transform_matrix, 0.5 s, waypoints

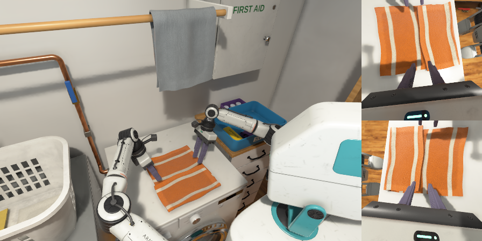R 545 -71 58, -12 33 -93, 98 -10 -17, 42. L 560 156 58, -17 -31 -93, -99 4 17, 42. Base. Camera 15 352 808, 68 -41 -60, -51 -86 1
right matrix: 0.152 0.980 -0.124 0.545 0.937 -0.103 0.335 -0.071 0.316 -0.167 -0.934 0.058; gripper: 0.042
left matrix: 0.015 -0.985 -0.172 0.560 -0.948 0.040 -0.315 0.156 0.317 0.167 -0.934 0.058; gripper: 0.042
base: 0.000 0.000 0.000

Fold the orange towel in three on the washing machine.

right matrix: 0.428 0.874 0.229 0.679 0.771 -0.485 0.413 -0.081 0.472 0.000 -0.882 0.064
left matrix: 0.332 -0.926 0.182 0.694 -0.812 -0.379 -0.443 0.147 0.479 -0.001 -0.878 0.063
